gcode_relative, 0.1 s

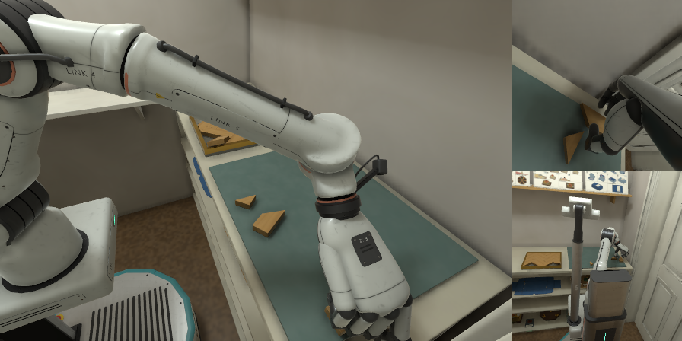R 629 -391 880, 0 0 -100, -3 -100 0, 26, tips 23 34 155, 23 100 156, 9 61 105, -14 57 94, -30 55 85. Base. Camera 398 -493 1326, 31 73 -61, 92 -39 0

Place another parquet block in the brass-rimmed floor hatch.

G91 G1 X-0.1 Y-0.2 Z-2.1 A0.0 B0.0 C0.0 S26.2
